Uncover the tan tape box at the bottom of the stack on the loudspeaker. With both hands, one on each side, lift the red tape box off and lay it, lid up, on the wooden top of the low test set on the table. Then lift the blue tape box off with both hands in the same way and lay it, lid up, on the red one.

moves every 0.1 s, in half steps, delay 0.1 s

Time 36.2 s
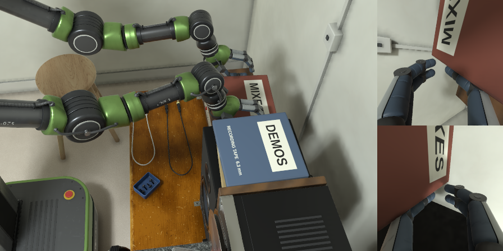C552 R547746444586551502551415514018t500482645i512517646m488517646e428699410 L544746496586551495449585487018t500518645i512483647m488483647e418703494

R495548504e506540506 L496548491e506546497
R497548505e506540506 L498548492e506546497
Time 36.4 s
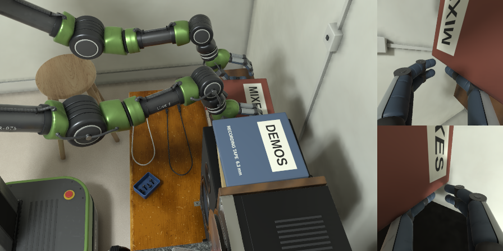C552 R547749444586551502551415514018t500482646i512517646m488517646e428701410 L544750496586551495449585487018t500518645i512483647m488483647e418706494

R497548505e506542506 L498550492e506548497
R497548505e506544506 L498550492t500500501e506550497
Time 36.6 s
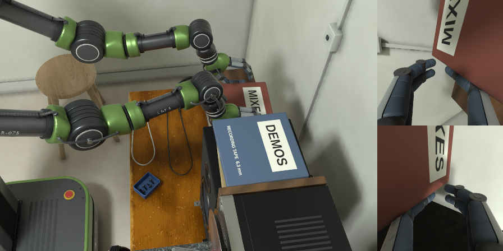C552 R547754444586551502551415514018t500482646i512517646m488517646e428705410 L544754496586551495449585487018t500518645i512483647m488483647e418710494

R495548504e506544506 L497550494e505550499
R494546506e506542506 L497548494e505548499
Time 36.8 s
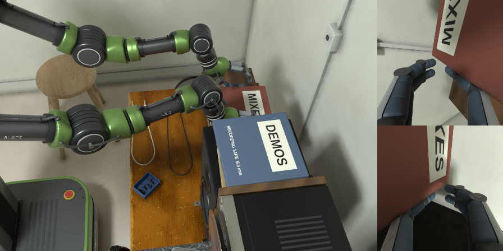C552 R547759444586551502551415514018t500482646i512517646m488517646e428712410 L544760496586551495449585487018t500519646i512483647m488483647e418717494

R494548506e506540506 L495548493t500499500e505546499
R497546505e506538506 L498546492e506544497
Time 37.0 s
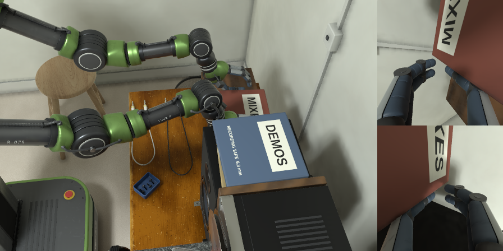C552 R547764444586551502551415514018t500482646i512517646m488517646e428716410 L544764496586551495449585487018t500518646i512483647m488483647e418721494

R497546505e506540506 L498546492e506546497
R497548505e506542506 L498548492e506548497
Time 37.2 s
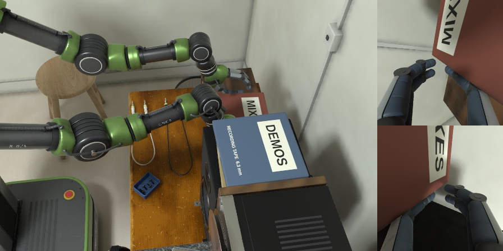C552 R547768444586551502551415514018t500482646i512517646m488517646e428720410 L544768496586551495449585487018t500518646i512483647m488483647e418725494

R495546504e506544506 L498548492e505548496
R495540504e504544505 L498542492e505548496
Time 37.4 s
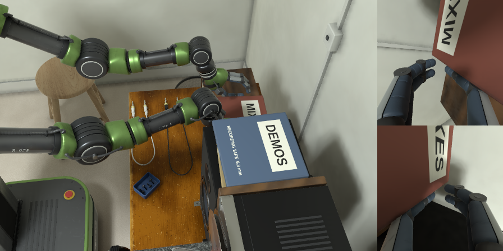C552 R547771444586551502551415514018t500482646i512517646m488517646e428722410 L544771496586551495449585487018t500518646i512483647m488483647e419727494

R495528504t500503499e504538505 L498530492e505542496
R497516505e506522506 L498516492e506526497
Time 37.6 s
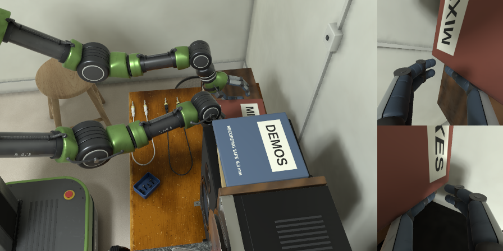C552 R547775444586551502551415514018t500482646i512517646m488517646e428727410 L544775496586551495449585487018t500518646i512483647m488483647e419732494

Lt500500499
hold
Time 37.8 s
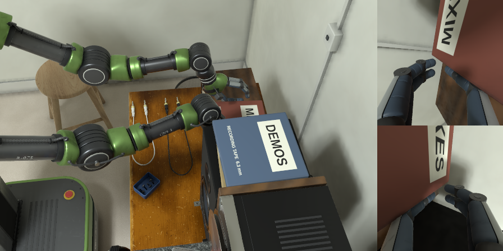C552 R547777444586551502551415514017t500482645i512517646m488517646e428730410 L544777496586551495449585487018t500518646i512483647m488483647e419735494

hold
hold
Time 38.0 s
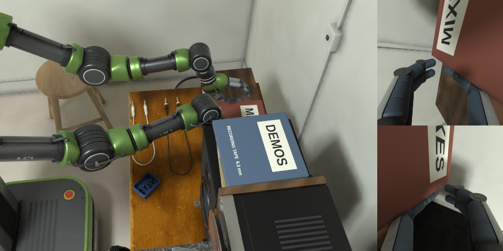C552 R547777444586551502551415514017t500482645i512517646m488517646e428731410 L544777496586551495449585487018t500518645i512483647m488483647e419736494

R495510504 L495512493
R497524505 L495526493
R495534504 L495536493
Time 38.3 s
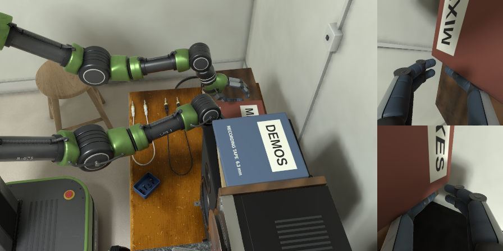C552 R547778444586551502550415514017t500483645i512517646m488517646e428731410 L544778496586551495449585487018t500518645i512483647m488483647e418736494

R497534505t500501500 L498536492t500500501
R495528504 L498528492
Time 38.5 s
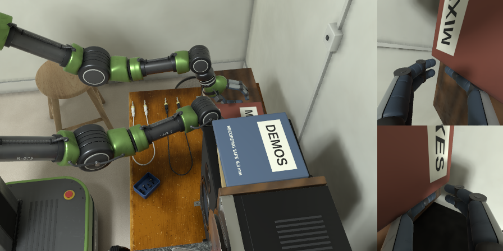C552 R547781444586551502550415514017t500483645i512517646m488517646e429731410 L544781496586551495449585487018t500518645i512483647m488483647e418736494

R495520504 L498522492
R494512506 L498514492
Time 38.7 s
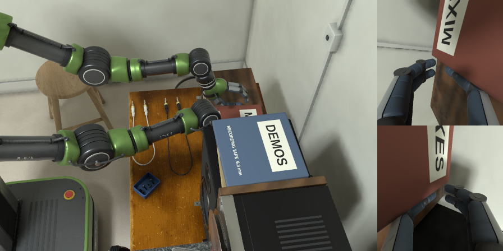C552 R547783444586551502550415514017t500482646i512517646m488517646e429730410 L544783496586551495449585487018t500518646i512483647m488483647e419736494

R495506504 L497508494
R496502500 L497502498
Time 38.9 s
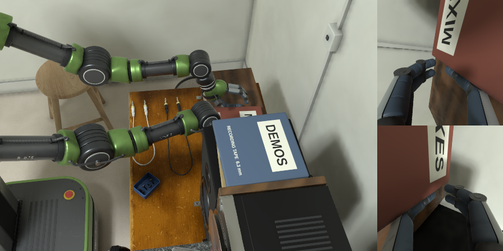C552 R547785444586551502550415514018t500482646i512517646m488517646e429730410 L544785496586551495449585487018t500518646i512483647m488483647e419736494

R496500495 L496500502
R497496485 L495496513
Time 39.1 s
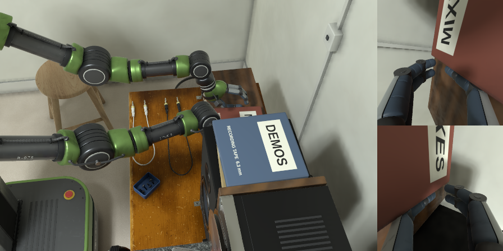C552 R547785444586551502550415514017t500483645i512517646m488517646e429730410 L544785496586551495449585487018t500518646i512483647m488483647e419735494

R498494476 L494494522
R498494476 L495494520
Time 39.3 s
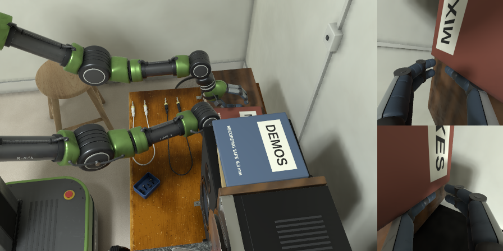C552 R547785443586551503550415514016t500483645i512517646m488517646e429731410 L544785497586551495449585487018t500518646i512483647m488483647e419735494

R497494485500502500500t500499500 L497496512
R497496494
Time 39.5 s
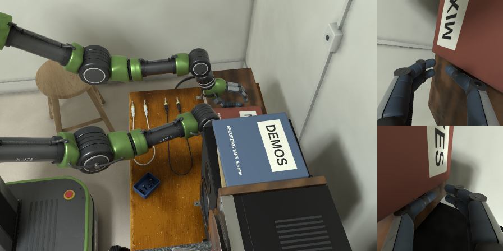C552 R547785441586551502551415513016t500483645i512517646m488517646e428732408 L544785499586551495449585487018t500518646i512483647m488483647e419735495

hold
hold
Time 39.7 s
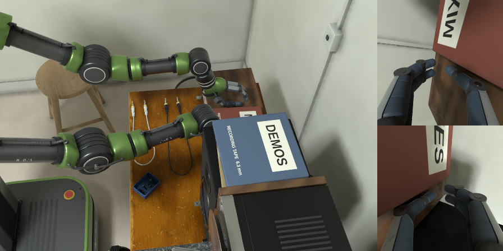C552 R547785440586551502551415513017t500482645i512517646m488517646e428732408 L544785499586551495449585486018t500518646i512483647m488483647e419735496

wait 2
R498498496 L497496498
L496496495
R499498495
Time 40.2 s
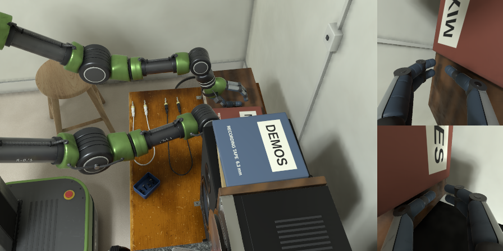C552 R547785440586551502551415513017t500482645i512517646m488517646e428732408 L544785499586551495449585486018t500518646i512483647m488483647e419735496

hold
hold
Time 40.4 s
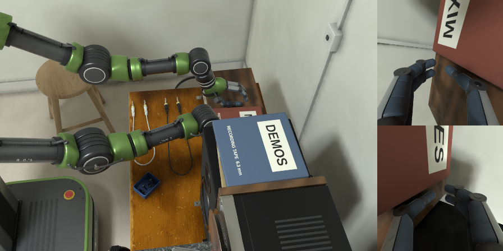C552 R547785440586551501551415513017t500482645i512517646m488517646e428732408 L544785499586551495449585486018t500518646i512483647m488483647e419735495

hold
R497496498
R496490500e503488502 L498492499e504486500
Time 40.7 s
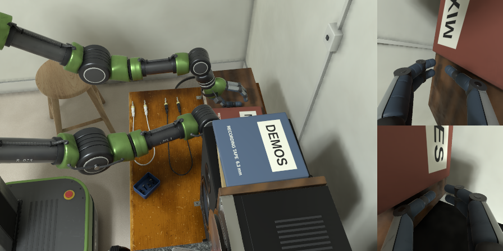C552 R547785440586551502551415513017t500482645i512517646m488517646e428732408 L544785499586551495449585486018t500518646i512483647m488483647e419736495

R496482500e503478502 L498482499e504476500
R496468500e504462500 L498466499e504462500
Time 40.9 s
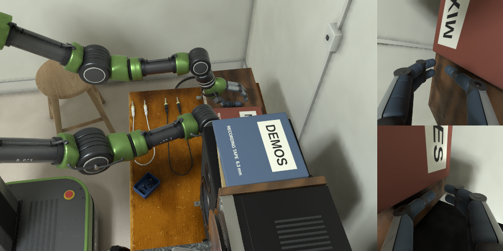C552 R547784440586551502551415513017t500482645i512517646m488517646e428732408 L544784499586551495449585486018t500518646i512483647m488483647e419735495

R497454498e504450500 L496452500e504450500
R497440498e504442500 L496440500e504442500
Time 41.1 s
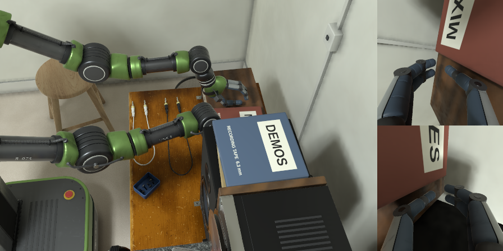C552 R547781440586551502551415513017t500482645i512517646m488517646e428729408 L544781499586551495449585486018t500518646i512483647m488483647e419732495

R497432498e504440500 L496432500e504438500
R497434498e504438500 L497434498e504438500
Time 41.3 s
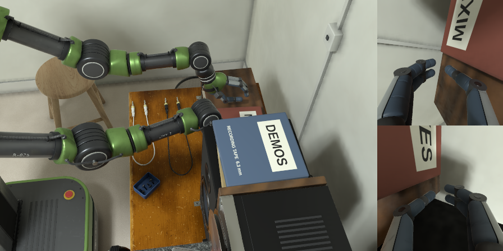C552 R547777440586551502551415513017t500482645i512517646m488517646e428727408 L544777499586551495449585486018t500518646i512483647m488483647e419730495

R497438498e504438500 L498438499e504436500
R497442498e504438500 L498442499e504436500
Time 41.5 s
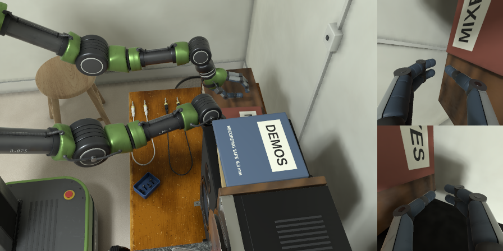C552 R547771440586551502551415513017t500482645i512517646m488517646e428722408 L544772499586551495449585486018t500518646i512483647m488483647e418725495

R497442498e504438500 L498440499e504436500
R498440499e504436500 L497440498e504438500
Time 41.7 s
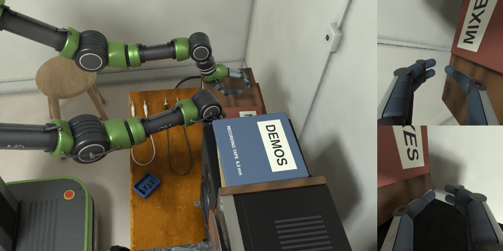C552 R547766440586551502551415513017t500482645i512517646m488517646e428716408 L544766499586551495449585486018t500518646i512483647m488483647e419718495

R498442499e506436501 L497442498e504438500
R498442499e506438501 L497444498e504438500
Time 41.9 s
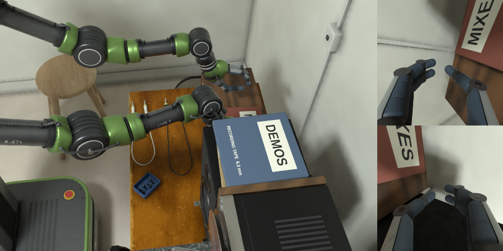C552 R547762440586551502551415513017t500482645i512517646m488517646e428713408 L544762499586551495449585486018t500518646i512483647m488483647e419716495

R497446498e504438500 L497446498e504438500
R497446498e504438500 L498444499e506436501
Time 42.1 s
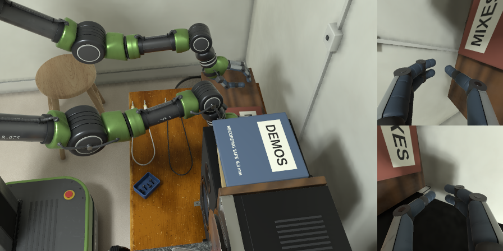C552 R547758440586551502551415513017t500482645i512517646m488517646e428709408 L544758499586551495449585486018t500518646i512483647m488483647e418712495

R497446498e504438500 L497444501e506436501
R497442498e504438500 L497442501e506438501
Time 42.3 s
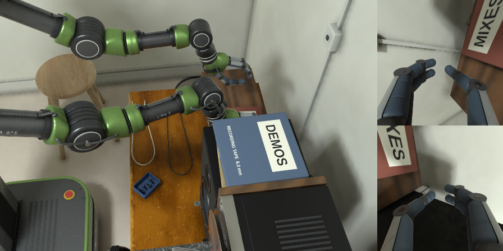C552 R547753440586551502551415513017t500482645i512517646m488517646e428702408 L544753499586551495449585486018t500518646i512483647m488483647e419705495

R497444498e504438500 L496444500e504438500
R496444500e506436501 L497444498e504438500
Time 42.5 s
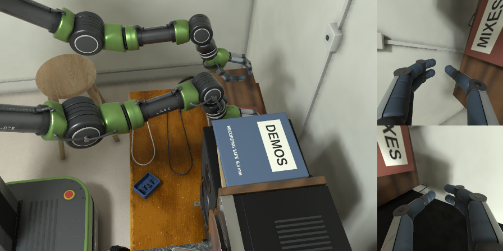C552 R547748440586551502551415513017t500482645i512517646m488517646e428698408 L544748499586551495449585486018t500518646i512483647m488483647e418701495

R496444500e506436501 L497444498e505436499
R497446498e506436501 L497444498e507436500
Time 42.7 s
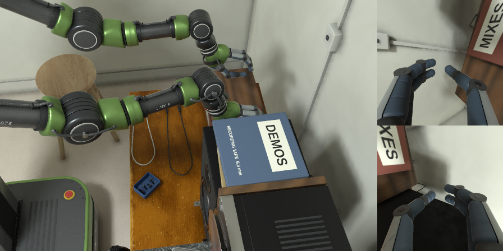C552 R547745440586551502551415513017t500482645i512517646m488517646e428696408 L544745499586551495449585486018t500518646i512483647m488483647e418699495

R497452498e506434501 L497450498e507436500
R497462498e506444501 L497462498e507444500
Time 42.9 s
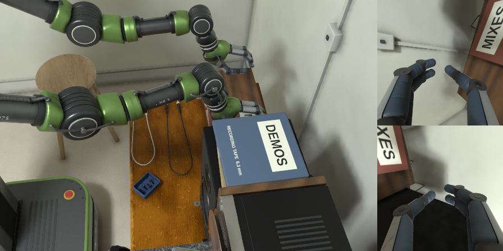C552 R547741440586551502551415513017t500482645i512517646m488517646e428691408 L544741499586551495449585486018t500518646i512483647m488483647e418694495

hold
hold
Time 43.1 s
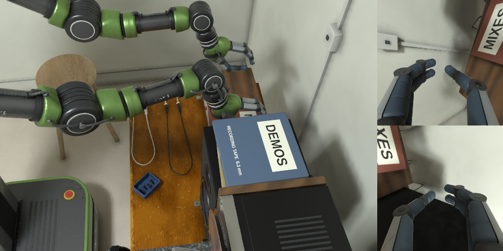C552 R547738440586551502551415513017t500482645i512517646m488517646e428687408 L544738499586551495449585486018t500518646i512483647m488483647e418690495

hold
hold
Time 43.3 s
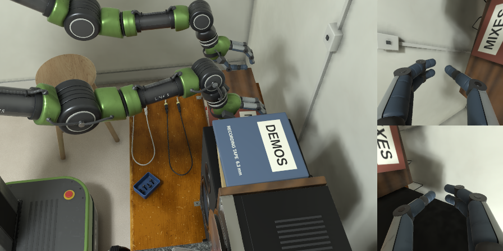C552 R547737440586551502551415513017t500482645i512517646m488517646e428685408 L544738499586551495449585486018t500518646i512483647m488483647e419688495

R494474499 L493474500
R490452497 L490450501
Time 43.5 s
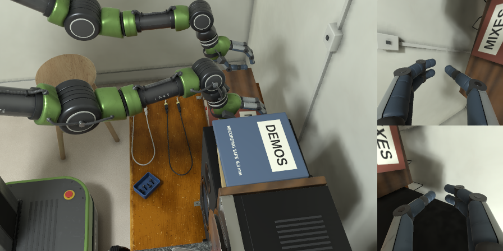C552 R547737440586551501551415513017t500482645i512517646m488517646e428686408 L544737499586551495449585486018t500518646i512483647m488483647e418688495

R485418494 L485418498
R482392492 L481392496
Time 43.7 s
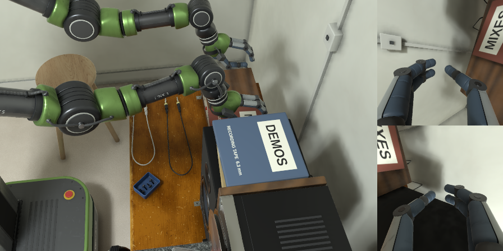C552 R547733440586551502551415513017t500482645i512517646m488517646e427686408 L543733499586551495449585486018t500518646i512483647m488483647e418689495

R479372485 L477374489
R476364477 L473364482
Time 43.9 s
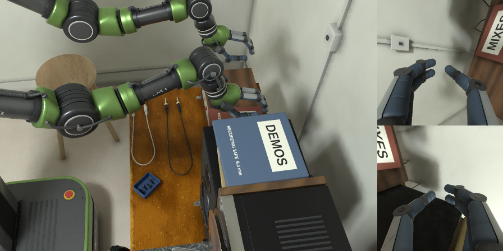C552 R545724439586551502551415513017t500482645i512517646m488517646e426688407 L542725499586551495449585486018t500518646i512483647m488483647e417690495

R474364464 L473362471
R474366450500498500500 L470366457500498500500
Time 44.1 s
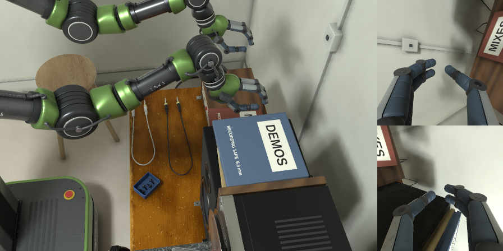C552 R543711437586551502551415513017t500482645i512517646m488517646e426689407 L540711497586551495449585486018t500518646i512483647m488483647e417690494

R472378428 L468378435
R472396410 L466396415500496500500
